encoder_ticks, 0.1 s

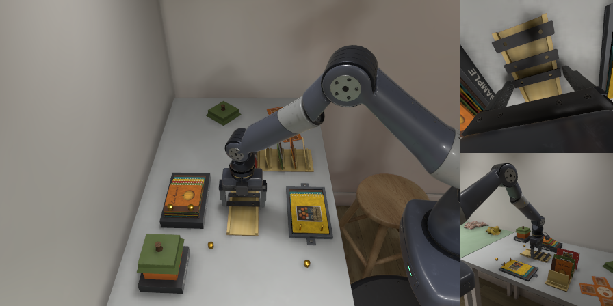R joints 13 63 68 0 49 72, 592 -123 24, 0 0 -100, -100 -9 0, 105. Torso joints 521. Base. Camera 475 604 869, 15 -74 -66, -99 -16 -5
2196,2762,2821,2045,2610,2867,105,521,0,0,2048

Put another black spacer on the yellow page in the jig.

2196,2759,2826,2046,2602,2867,102,521,0,0,2048
